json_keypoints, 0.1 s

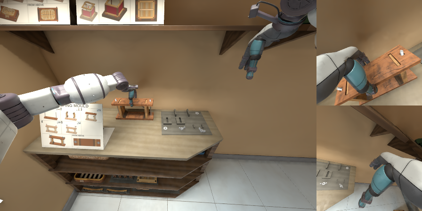R 738 -228 501, 0 0 -100, 98 -17 0, 119, tips 21 -14 152, 30 130 154, 6 130 155. L 837 408 175, 4 0 -100, -97 -22 -3, 88, tips 22 -6 153, 30 -115 154, 6 -115 154. Camera 190 23 640, 79 21 -58, 26 -97 0
{"right": {"points": [737.8, -228.5, 620.8, 669.3, -216.4, 500.9, 806.2, -240.4, 500.8], "thumb": [21.3, -13.6, 151.9], "index": [29.9, 129.6, 153.6], "middle": [5.8, 130.3, 154.5]}, "left": {"points": [832.7, 407.7, 295.1, 784.2, 395.8, 173.4, 889.6, 420.1, 177.1], "thumb": [21.9, -6.3, 153.2], "index": [29.9, -114.7, 154.2], "middle": [5.6, -115.1, 154.2]}}

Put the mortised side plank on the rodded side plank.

{"right": {"points": [737.6, -228.5, 621.2, 669.1, -216.4, 501.2, 806.0, -240.5, 501.2], "thumb": [21.2, -13.5, 151.9]}, "left": {"points": [832.5, 407.7, 304.1, 782.5, 395.3, 182.2, 891.3, 420.5, 186.3], "thumb": [21.9, -4.3, 153.2], "index": [29.9, -117.7, 154.2], "middle": [5.6, -118.1, 154.2]}}
